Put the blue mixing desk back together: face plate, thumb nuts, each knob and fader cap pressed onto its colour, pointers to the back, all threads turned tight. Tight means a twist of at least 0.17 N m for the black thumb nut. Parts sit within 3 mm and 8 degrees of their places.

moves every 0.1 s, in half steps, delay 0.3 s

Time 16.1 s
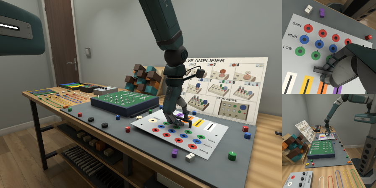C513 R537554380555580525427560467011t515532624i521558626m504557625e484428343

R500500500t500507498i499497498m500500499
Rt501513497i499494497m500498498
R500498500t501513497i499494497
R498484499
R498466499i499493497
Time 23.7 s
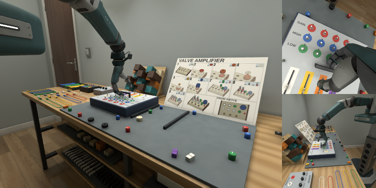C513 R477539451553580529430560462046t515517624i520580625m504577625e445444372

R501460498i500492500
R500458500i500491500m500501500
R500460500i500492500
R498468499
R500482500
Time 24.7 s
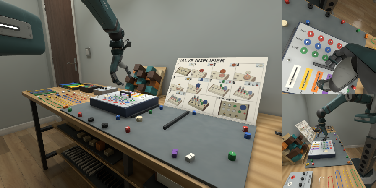C513 R477526451553580529430560462044t515517624i521576625m504576625e444432371

B500500503
R501500498 B500500504
R504500498 B500500505
R507500495500502500500 B500500506
R510500494 B500500506
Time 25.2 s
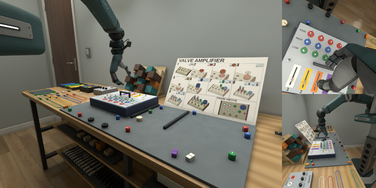C513 R476525451553580529430560462044t515517624i521576625m504576625e444432371

R512500495500502500500 B500500507
R513500494500502500500 B500500508
R514500492500504500500 B500500510
R517498491 B500500510
R518498492500504500500 B500500511
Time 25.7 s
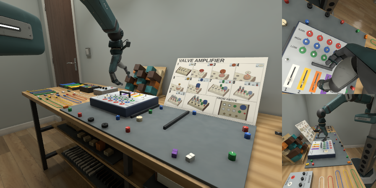C513 R475526451553580529430560461044t515517624i521576625m504576625e443432372

R521498492500504500500 B500500511
R524500491500504500500 B500500512
R525500489500504500500 B500500513
R526500487500504500500 B500500514
R526500487500506500500 B500500515
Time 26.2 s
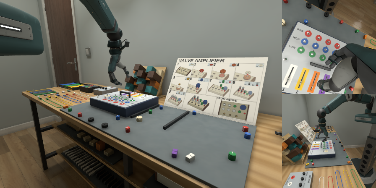C513 R474525452552580529430560461044t515517624i521576625m504576625e443431372

R529500487500506500500 B500500516
R531500486500506500500 B500500516
R534500485500506500500 B500500517
R535498484500506500500 B500500518
R535498484500506500500 B500500518
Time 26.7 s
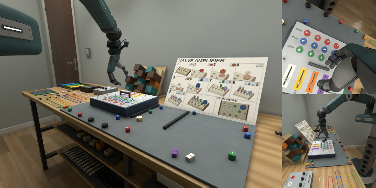C513 R473525452552580530431560460044t515517624i521576625m504576625e442430373

R537500485500508500500 B500500519
R540500484500508500500 B500500520
R541500482500508500500 B500500520
R541498482500508500500 B500500520
R543498481500508500500 B500500521
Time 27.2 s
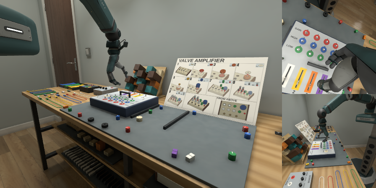C513 R472526453552580530431560460044t515517624i521576625m504576625e442429374

R543500481500508500500 B500500522
R544500480500508500500 B500500522
R544500480500508500500 B500500522
R547500479500508500500 B500500523
R549500480500508500500 B500500524
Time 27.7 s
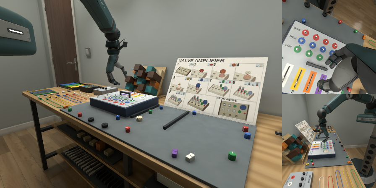C513 R471525453552580530431560459044t515517624i521576625m504576625e442428375

R549498480500510500500 B500500524
R550498478500510500500 B500500524
R553500478500510500500 B500500524
R553500478500510500500 B500500525
R550500478500510500500 B500500525
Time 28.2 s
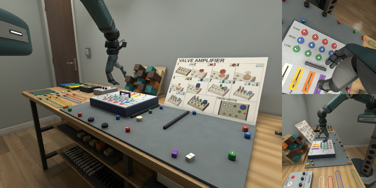C513 R470525453552580531431560459044t515517624i521576625m504576625e441426376

R553500478500510500500 B500500525
R554500476500510500500 B500500525
R555498477500510500500 B500500525
R554498479500510500500 B500500525
R553500478500510500500 B500500525
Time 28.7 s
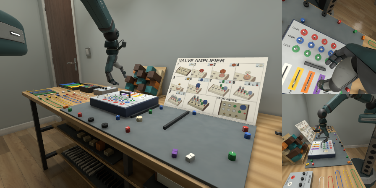C513 R469526453552580531431560459044t515517624i521576625m504576625e441424377

R554500476500510500500 B500500526
R554498479500510500500 B500500526
R554500479500510500500 B500500525
R555500477500510500500 B500500525
R556500475500510500500 B500500525
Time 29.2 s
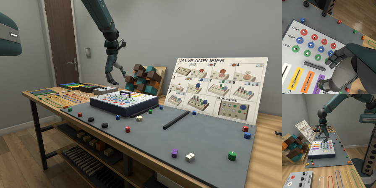C513 R469525454552580531432560459044t515517624i521576625m504576625e440423378

R554500476500510500500 B500500525
R553500478500510500500 B500500525
R553498478500510500500 B500500525
R554498479500510500500 B500500524
R554500479500510500500 B500500524
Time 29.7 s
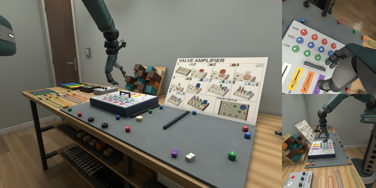C513 R469526454552580531432560459044t515517624i521576625m504576625e440421378

R553500478500510500500 B500500524
R552500479500510500500 B500500524
R552500479500508500500 B500500523
R550500478500508500500 B500500522
R550500478500510500500 B500500522
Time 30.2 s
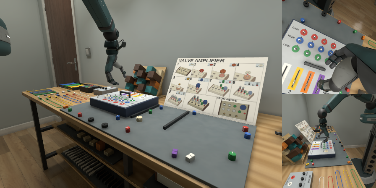C513 R469525454552580531432560459044t515517624i521576625m504576625e440421379

R549500480500510500500 B500500522
R549500480500508500500 B500500521
R547498479500508500500 B500500521
R546498481500510500500 B500500520
R543500481500508500500 B500500520
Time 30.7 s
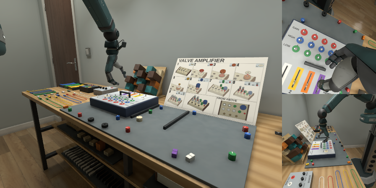C513 R470526454552580531432560459044t515517624i521576625m504576625e440420380

R543500481500508500500 B500500519
R543500481500508500500 B500500519
R542498483500508500500 B500500518
R540498484500508500500 B500500517
R540500484500508500500 B500500516
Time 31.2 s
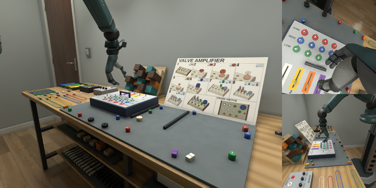C513 R470525453552580531431560459044t515517624i521576625m504576625e440419380

R539500486500506500500 B500500515
R536500486500506500500 B500500515
R534500485500506500500 B500500514
R531500486500506500500 B500500513
R529500487500506500500 B500500513
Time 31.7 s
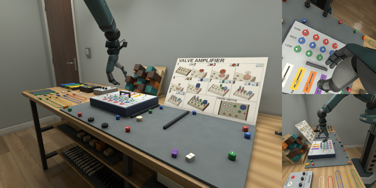C513 R471525453552580531431560459044t515517624i521576625m504576625e440418380

R529500487500506500500 B500500512
R528500488500506500500 B500500511
R525500489 B500500510
R525500489500504500500 B500500509
R522500490500504500500 B500500508
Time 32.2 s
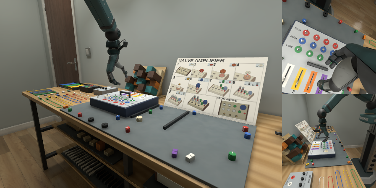C513 R472525453552580530431560460044t515517624i521576625m504576625e440418381

R519500491500504500500 B500500507
R518500492500504500500 B500500507
R516500493 B500500506
R513500494500502500500 B500500505
R513498494500502500500 B500500504
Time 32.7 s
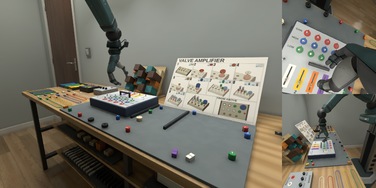C513 R473525452552580530431560461044t515517624i521576625m504576625e441418380

R512498495500502500500
R509500496500502500500 B500500502
R508500498
R516500493500504500500
R519500491 B500500501
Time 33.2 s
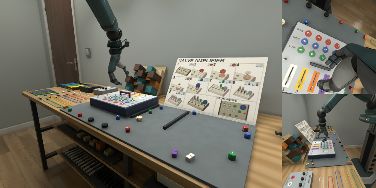C513 R474525452552580530431560461044t515517624i521576625m504576625e441417380

R516500493500502500500 B500500503
R507500495 B500500505
R505500496500502500500 B501500507
R507500495 B501500509
R513500494500502500500 B501500511
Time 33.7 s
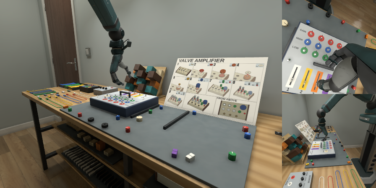C513 R476525450553580529430560462044t515517624i521576625m504576625e442417380

R517500491500504500500 B501500512
R520498489500504500500 B501500513
R524500486500504500500 B501500514
R527500486500506500500 B501500516
R530500485500506500500 B501500518
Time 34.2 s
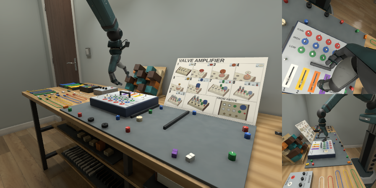C513 R474525452552580530431560461044t515517624i521576625m504576625e441417381

R532498484500506500500 B501500519
R536498482500506500500 B501500519
R539500481500508500500 B501500520
R540500479500508500500 B501500522
R541500478500508500500 B502500523
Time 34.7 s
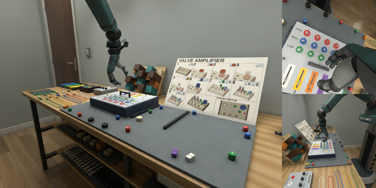C513 R472525452552580530431560460044t515517624i521576625m504576625e440416382

R543500479500508500500 B502500523
R548500477500510500500 B502500523
R549500476500510500500 B501500524
R547500475500510500500 B501500524
R547500475500510500500 B502500525
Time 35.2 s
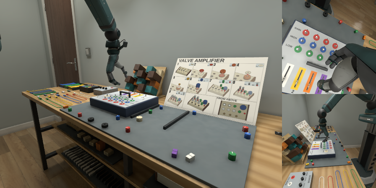C513 R471525453552580531431560460044t515517624i521576625m504576625e439415383

R549500476500510500500 B502500525
R551500477500510500500 B502500525
R552498475500510500500 B501500524
R552498475500510500500 B502500524
R552500475500510500500 B502500523
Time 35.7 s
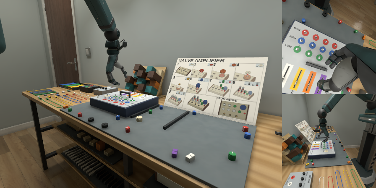C513 R471526453552580531431560460044t515517624i521576625m504576625e438414384

R551500477500510500500 B502500523
R548500477500508500500 B501500522
R546500476500508500500 B501500521
R546500476500510500500 B501500520
R545500478500510500500 B501500520
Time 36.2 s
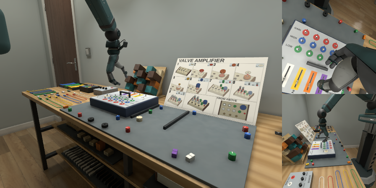C513 R471525453552580531431560460044t515517624i521576625m504576625e438413384

R542500480500508500500 B501500519
R539500481500506500500 B502500517
R539500481500508500500 B502500516
R538500483500508500500 B501500515
R533500483500506500500 B500500513
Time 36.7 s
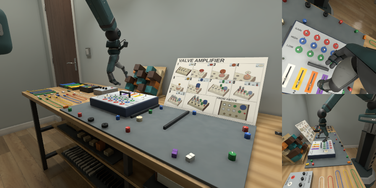C513 R472525452552580531431560460044t515517624i521576625m504576625e439413385

R530498485500506500500 B500500511
R529500487500506500500 B501500510
R525502489500504500500 B501500508
R519500491500504500500 B501500507
R518498490500504500500 B500500505
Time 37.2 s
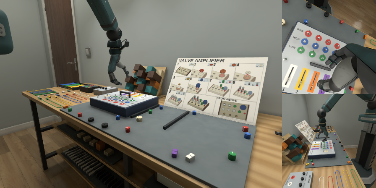C513 R474525451553580530430560461044t515517624i521576625m504576625e439412385

R514500492 B500500503
R512500495500502500500
R509500496
R506500497
R505500499500502500500
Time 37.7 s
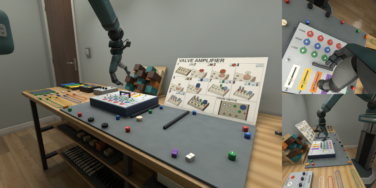C513 R476525451553580529430560462044t515517624i521576625m504576625e440412384

R503500499
hold
hold
hold
Rt500498501i499503501m500497499
Rt500490502i498512502m500484491
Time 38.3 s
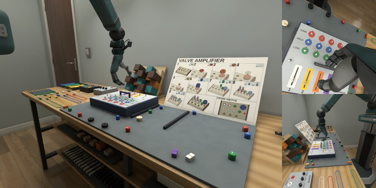C513 R477525450553580528430560463044t515517624i521576625m504576625e441412384

Rt500480501i496522500m501472474
Rt501475498i495525497m502471457
Rt501480497m502482462
Rm501494478
Ri499503499m500498492
Rm500500495
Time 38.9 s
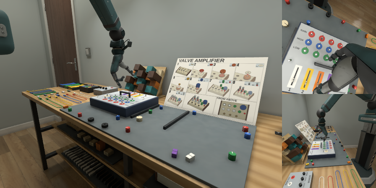C513 R477525450553580528430560463065t515493624i516603625m506544585e441412384

hold
hold
hold
hold
R500496500
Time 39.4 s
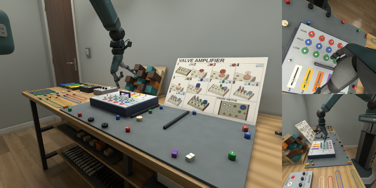C513 R477525450553580528430560463071t516488623i515606624m506543575e441412384

R500482500e500482500
R500466500e500464500
R500456500e500456500
R500462500e500460500
R500472500e500472500
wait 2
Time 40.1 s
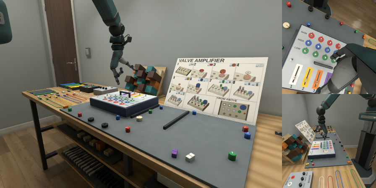C513 R477519450553580529430560463071t516488623i515606624m506543575e441406384

hold
hold
hold
hold
hold
hold
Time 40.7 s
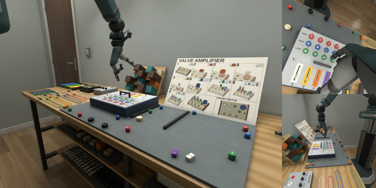C513 R477515450553580528430560463071t516488623i515606624m506543575e441403384

R499490495503506499500t500513502i500485502
R496482486504516498500t500517502i500482502
R490490469508534498500i500484501
R487506451514552496500t500511500i500488500
R484522437520570498500t500510500i500488500
R481532429523582500500t500511499i500488500
R482536427526586504500t500511500i500488500
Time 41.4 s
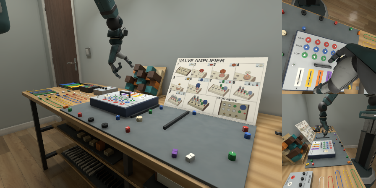C513 R476514445559578522425563479047t516504625i515588625m506543575e440398382

R482536427526586506500t500510500i500495500
R484536425529586510500t500509500i500495500
R485536426531588511500t500503499i500494499m500500499
R486536425533588515500t501519495i502476493m500500497
R487536423534588518500t500506499i500494499m500501500
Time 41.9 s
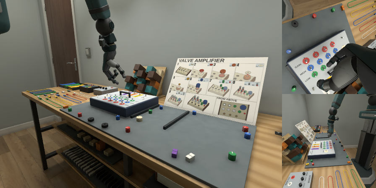C513 R472523422561579489439555557023t515520625i516573626m506543574e441389375

R488536421537588520500t501520495i502484495m500500498
R492536419539588521500t499493502i499513503m500500502
R491538416540588523500i499511503
R491540416541586524500
R493542422541580522500i499505501
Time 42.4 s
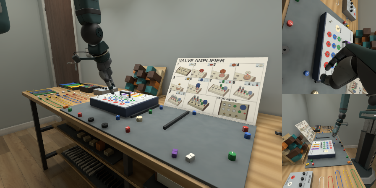C513 R467533403534591477494526596000t516535621i517557622m506543573e445389373

R494544431537568520500
R497542454525544512500
R500536477513522505500
R501522491506510501500
hold
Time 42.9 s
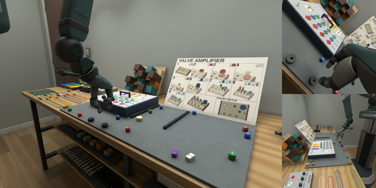C513 R463544383504600499559499581017t515524624i515570625m506543574e459404374

hold
hold
R502522501
R504544500
R504548500
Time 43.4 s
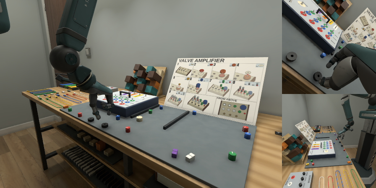C513 R463548382503600503564496577017t515524624i515570625m506543574e463412375

R502538501
R498522499
hold
R500500500
hold
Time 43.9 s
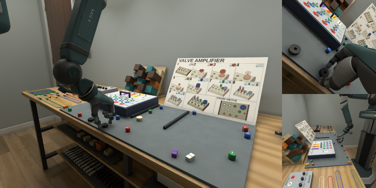C513 R464558382503600503564496577017t515524624i515570625m506543574e465422377

Rt500505500i500495500
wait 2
Rt500504500i500495500
Rt500502499i500497499
Rt501503499i501496499m500500497
hold
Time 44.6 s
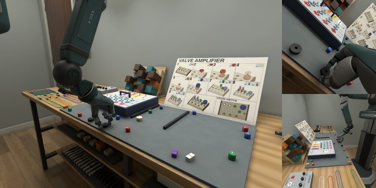C513 R464558382503600503564496577012t515528624i515566625m506543574e465423377

Rt501505499i501495499m500500497
Ri500495499m500500497
Rm500500497
Rt500506499m500500497
Rm500500497
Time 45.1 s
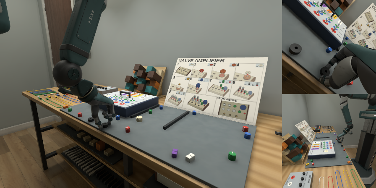C513 R464558382503600503564496577011t515528624i516565625m506543571e465423377

Ri501495499
Ri501494499m500501498
hold
hold
R500498500m500500499
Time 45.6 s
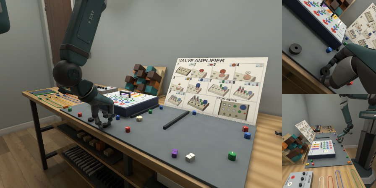C513 R464558382503600503564496577011t515528624i515565625m506543567e465423377

R502484501t501506499
R505468507
R519458527t501507499m500500499
R533456550500498500500i501493498
R547460570
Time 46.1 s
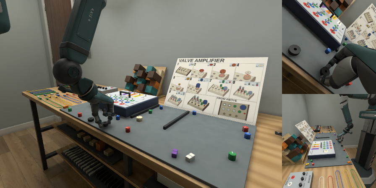C513 R464555383503600503564496577011t515528624i515564626m506544566e464419377

R556466582500498500500
R561470587500498500500m500500499
R559474588500498500500t501508498
R559474588i501493498m500501499
R559474588500498500500m500501499
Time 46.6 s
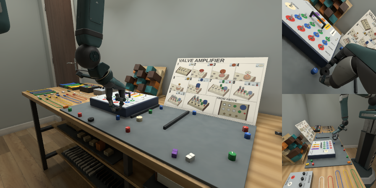C513 R477545401502600503563496578011t515528625i516564625m506544565e460405374

R559476588
R559478586
R556486579
R547496570501498498500
R531510546
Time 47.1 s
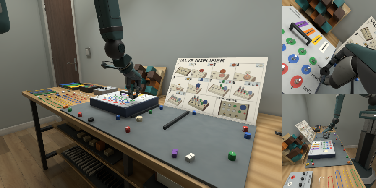C513 R493539425502600502561497579011t515529624i516564625m506545563e459404374

R516518524
R505514507
hold
hold
R504506498
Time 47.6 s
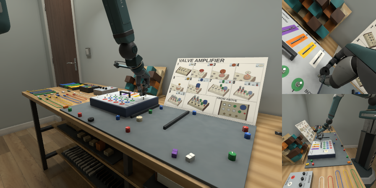C513 R501541436502600502561497579011t515529624i516564625m506545563e460411377

R507512495500502500500
R505512496
R501512498
R500514500
R501518498500500500500
